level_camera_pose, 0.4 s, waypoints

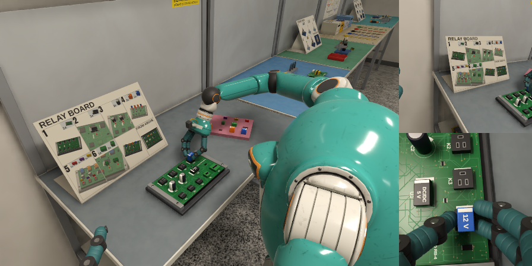R -37 602 768, -33 87 -37, -76 -1 65, 15, tips 0 -16 145, 12 16 147, -12 15 147. L -218 337 202, -37 7 93, 92 -6 38, 126, tips 0 75 145, 12 -74 147, -12 -74 147. Base. Camera 664, 0 55 84, 100 1 0
R491651442467587463424499565015t500500500i500500500m500500500 L445584300463507593592494538126t500500500i500500500m500500500 B500500500

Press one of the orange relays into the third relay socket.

R491649442467587463424499565017t500498500i500501500m500502500 L445584301
